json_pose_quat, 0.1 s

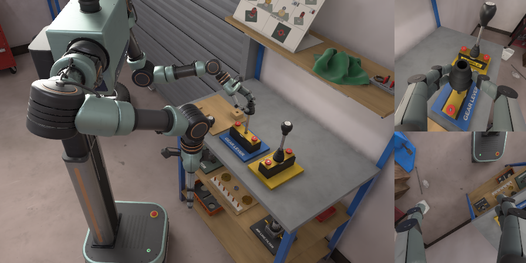R 394 -408 380, 0 0 -100, 0 100 0, 126, tips 0 -75 146, 12 74 147, -12 74 147. L 626 150 236, 70 -40 -59, -50 -87 -1, 35, tips 0 28 145, 12 -21 147, -12 -27 147. Base. Camera 419 -1028 1152, -1 74 -68, 100 3 2
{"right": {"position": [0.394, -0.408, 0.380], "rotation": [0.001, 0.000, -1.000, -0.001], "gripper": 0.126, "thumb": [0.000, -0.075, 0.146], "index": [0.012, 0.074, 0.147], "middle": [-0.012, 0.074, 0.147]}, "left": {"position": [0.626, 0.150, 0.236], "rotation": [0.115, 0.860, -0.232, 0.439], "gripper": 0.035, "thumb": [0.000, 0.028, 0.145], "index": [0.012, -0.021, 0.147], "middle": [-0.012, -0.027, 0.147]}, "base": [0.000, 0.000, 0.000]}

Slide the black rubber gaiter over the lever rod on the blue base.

{"right": {"rotation": [0.001, 0.000, -1.000, 0.000]}, "left": {"position": [0.625, 0.150, 0.202], "rotation": [0.114, 0.860, -0.232, 0.439], "gripper": 0.020, "thumb": [0.000, 0.017, 0.142], "index": [0.012, -0.013, 0.144], "middle": [-0.012, -0.019, 0.145]}}
